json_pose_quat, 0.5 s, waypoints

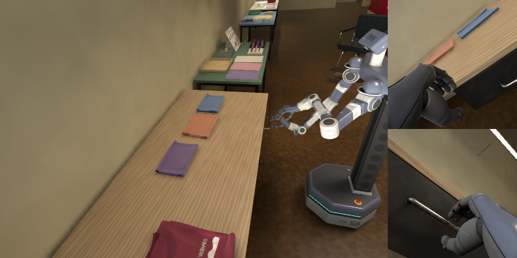R 593 -102 705, 96 1 -28, 28 0 96, 38, tips 15 21 124, 21 73 125, 4 73 125, -13 74 122, -27 76 109. L 520 104 882, 34 -1 -94, -94 0 -34, 39, tips 15 -20 124, 21 -74 126, 4 -74 125, -12 -75 122, -27 -77 109. Base. Camera 584 1703 1801, 30 -79 -54, -95 -31 -9
{"right": {"position": [0.593, -0.102, 0.705], "rotation": [0.424, 0.563, 0.566, 0.427], "gripper": 0.038, "thumb": [0.015, 0.021, 0.124], "index": [0.021, 0.073, 0.125], "middle": [0.004, 0.073, 0.125], "ring": [-0.013, 0.074, 0.122], "little": [-0.027, 0.076, 0.109]}, "left": {"position": [0.520, 0.104, 0.882], "rotation": [0.119, -0.696, 0.697, -0.125], "gripper": 0.039, "thumb": [0.015, -0.020, 0.124], "index": [0.021, -0.074, 0.126], "middle": [0.004, -0.074, 0.125], "ring": [-0.012, -0.075, 0.122], "little": [-0.027, -0.077, 0.109]}, "base": [0.000, 0.000, 0.000]}

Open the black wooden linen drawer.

{"right": {"position": [0.611, -0.101, 0.709], "gripper": 0.037, "index": [0.021, 0.074, 0.125], "little": [-0.028, 0.076, 0.109]}, "left": {"rotation": [0.120, -0.696, 0.697, -0.122], "gripper": 0.040, "thumb": [0.015, -0.019, 0.124], "index": [0.021, -0.075, 0.126], "middle": [0.004, -0.075, 0.125], "little": [-0.028, -0.076, 0.109]}}
